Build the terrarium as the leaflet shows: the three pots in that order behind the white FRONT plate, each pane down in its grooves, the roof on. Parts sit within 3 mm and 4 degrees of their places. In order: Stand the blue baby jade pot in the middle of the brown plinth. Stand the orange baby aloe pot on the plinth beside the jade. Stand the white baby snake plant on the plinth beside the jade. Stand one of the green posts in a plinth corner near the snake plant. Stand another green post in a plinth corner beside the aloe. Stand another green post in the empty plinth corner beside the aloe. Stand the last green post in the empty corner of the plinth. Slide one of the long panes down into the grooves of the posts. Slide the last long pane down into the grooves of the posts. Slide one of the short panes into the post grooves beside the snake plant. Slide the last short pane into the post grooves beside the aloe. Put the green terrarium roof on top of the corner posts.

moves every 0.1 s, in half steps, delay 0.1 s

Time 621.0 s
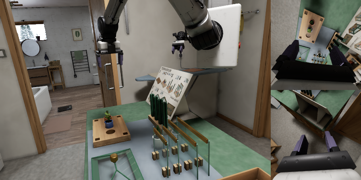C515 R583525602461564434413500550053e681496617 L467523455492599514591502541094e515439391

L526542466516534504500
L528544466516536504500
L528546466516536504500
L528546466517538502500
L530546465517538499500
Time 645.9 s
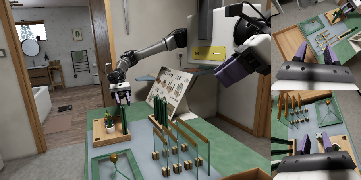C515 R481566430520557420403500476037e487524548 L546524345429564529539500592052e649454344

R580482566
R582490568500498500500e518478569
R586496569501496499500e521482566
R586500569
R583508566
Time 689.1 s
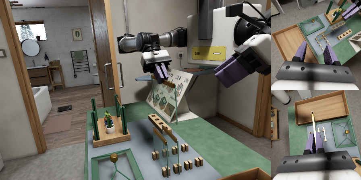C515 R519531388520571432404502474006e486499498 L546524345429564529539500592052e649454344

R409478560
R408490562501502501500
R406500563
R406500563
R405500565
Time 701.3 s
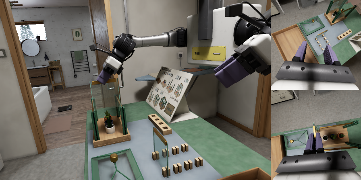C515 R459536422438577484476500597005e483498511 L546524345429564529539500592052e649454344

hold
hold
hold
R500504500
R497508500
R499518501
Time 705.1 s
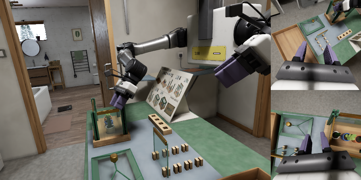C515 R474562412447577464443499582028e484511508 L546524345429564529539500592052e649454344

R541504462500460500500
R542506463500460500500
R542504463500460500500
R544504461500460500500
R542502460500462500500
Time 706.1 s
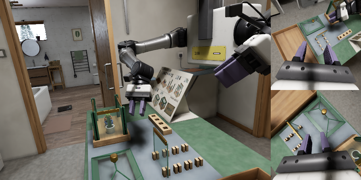C515 R496564392482577439403498526028e487509498 L546524345429564529539500592052e649454344

R544504464500460500500
R544504464500460500500e513486466
R544504464500460500500
R542510463500462500500
R541524462500466500500
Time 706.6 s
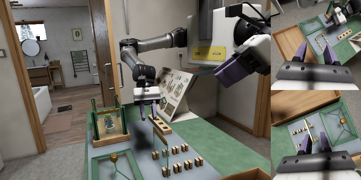C515 R507565383504577436400498491028e490506490 L546524345429564529539500592052e649455344

R534538463500474500500
R521548468500486500500
R510548477499494501500
R505542483
R502528489500500500500
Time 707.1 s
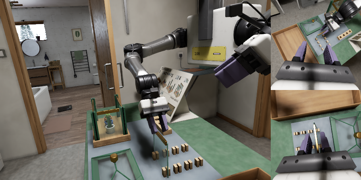C515 R514575375516577438404498473028e496515481 L546524345429564529539500592052e649454344

hold
R500504500
hold
hold
hold
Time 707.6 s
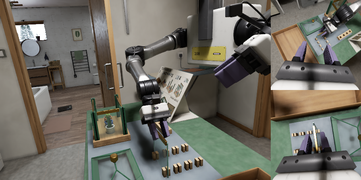C515 R514578373516577438404498473028e498518479 L546524345429564529539500592052e649454344

R499498499500500500472
hold
R500500500
hold
hold
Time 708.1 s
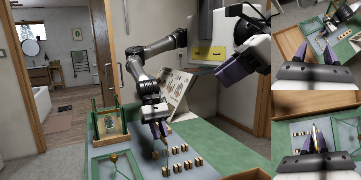C515 R514578373516577438404498473013e498518479 L546524345429564529539500592052e649454344

hold
hold
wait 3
R500486500
R500472500
R501454499
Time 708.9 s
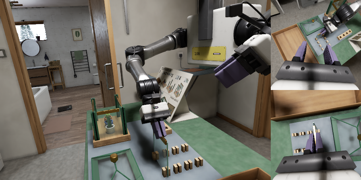C515 R514577373516577438404498473005e498517479 L546524345429564529539500592052e649455344

R499444501500502500500
R492428514500508500500e480442519
R479420532500516500500e472430534
R462420550500526500500
R453426563500534500500
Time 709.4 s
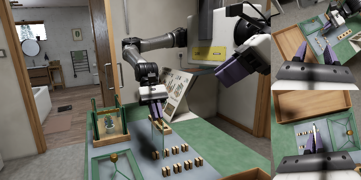C515 R513562376512577437402497478005e493506483 L546524345429564529539500592052e649454344

R450432568500538500500
R449432570501540499500
R449432570500540497500
R449432570500540500500
R446438573500540500500e487452567
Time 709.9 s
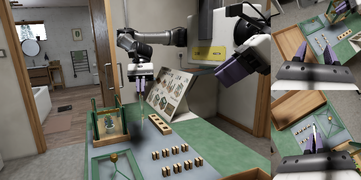C515 R499542395490577437401498514005e486491500 L546524345429564529539500592052e649454344

R445446574500538500500
R442460580501538499500
R442470583501540499500
R440480586500540500500e494484574
R437490589500540500500e497486574
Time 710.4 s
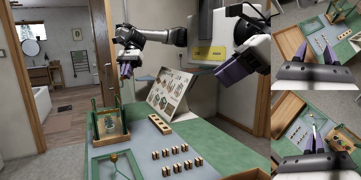C515 R485531415469577444412499547005e483483518 L546524345429564529539500592052e649454344

R436496593501538499500
R437500594501538499500
R437500594500540500500
R437500594500540500500e507500566
R436500593500540500500e510496563
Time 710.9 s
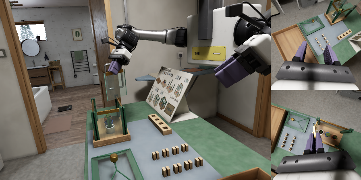C515 R469530439452577457433499574005e483482537 L546524345429564529539500592052e649454344

R436500593500538500500
R437500594500538500500
R441500593500538500500
R447500584500536500500e513500548
R452504573500530500500
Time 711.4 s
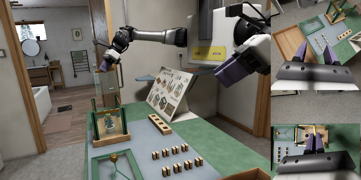C515 R453530463441577475462500592005e486483554 L546524345429564529539500592052e649454344

R465516552500522500500
R479530532501514499500
R492530514
R496520504500502500500
R500510500
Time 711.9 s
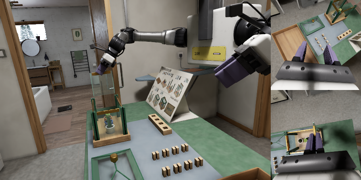C515 R447535473438577484475500597005e487486560 L546524345429564529539500592052e649454344

hold
hold
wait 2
R500504500
R500510500
R500518500
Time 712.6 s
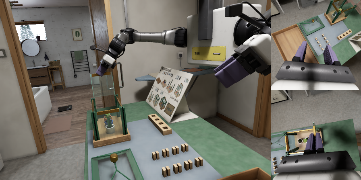C515 R447537473438577484475500597005e487486560 L546524345429564529539500592052e649454344

R500526500
R500542500
R500560500e496524496
R500574500e494530489
R500578500e494534486
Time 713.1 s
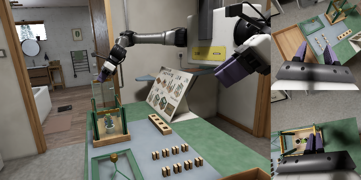C515 R447547473438577484475500597005e486491559 L546524345429564529539500592052e649454344

R500580500e494540486
R501576501499500501500e497538489
R501568501e497530489
R500556500e498528493
R500538500e498522490
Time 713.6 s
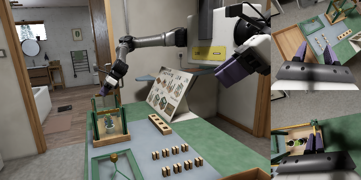C515 R447565473438577484475500597005e485500556 L546524345429564529539500592052e649454344

R500524500
hold
R499502501
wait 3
R500500500500500500523
hold
hold
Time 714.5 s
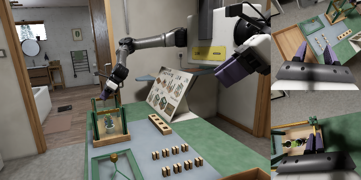C515 R447571473438577484475500597005e485503555 L546524345429564529539500592052e649454344

hold
hold
hold
hold
hold
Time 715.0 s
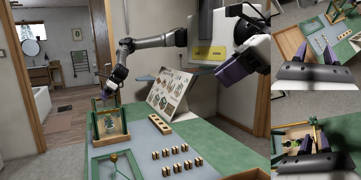C515 R447571473438577484475500597028e485503555 L546524345429564529539500592052e649454344

R500498500
R504488501
R511474500
R522454491500498500500
R531444472500496503500
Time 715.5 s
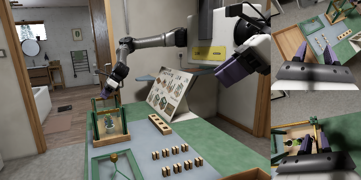C515 R448568473438576484475500597028e485502555 L546524345429564529539500592052e649454344

R533452438499492504500e488480459
R532472407497488506500e482486429
R530482391499484507500e482494413
R530486391499484507500e485500413
R530488394496484507500e491502413
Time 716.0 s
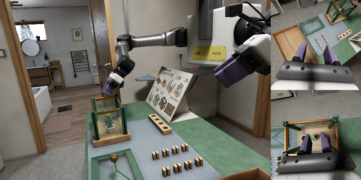C515 R455558456436574478467500594028e482498543 L546524345429564529539501592052e649454344

R530490394496484507500e495502411
R528492393496484507500e498502408
R530494391496486507500
R531498393496486507500
R531502393496484507500
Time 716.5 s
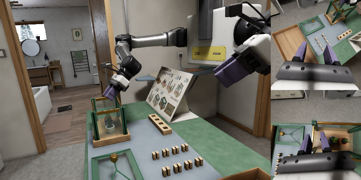C515 R464556426435568466454500589028e482498520 L546524345429564529539500592052e649454344

R530510394496484507500e518514413
R528520396496484507500e523518410
R530528397496484507500e528528414
R529536398495484506500e532536421
R527544403495484506500e537542422
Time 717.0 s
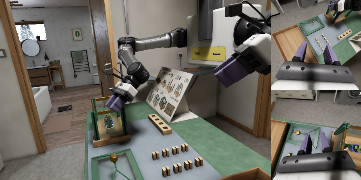C515 R471560399437563455442499582028e487504498 L546524345429564529539501592052e649454344

R527546406495484506500e541542426
R526548410495486506500e545544430
R524542418495486506500e546540436
R516532439496490504500e538530453
R511520461497494503500
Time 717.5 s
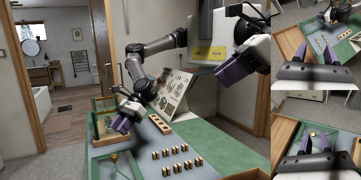C515 R478572376440558445432500574028e497514478 L546524345429564529539501592052e649454344

R505510483
hold
hold
hold
hold
R496510496500498500522
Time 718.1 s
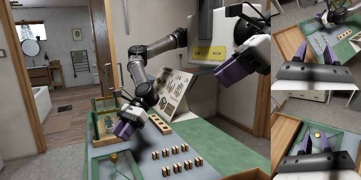C515 R479573372441557444431500572028e501517474 L546524345429564529539500592052e649454344

R490520490
R482538484
R478548480
R475554477
R477550478
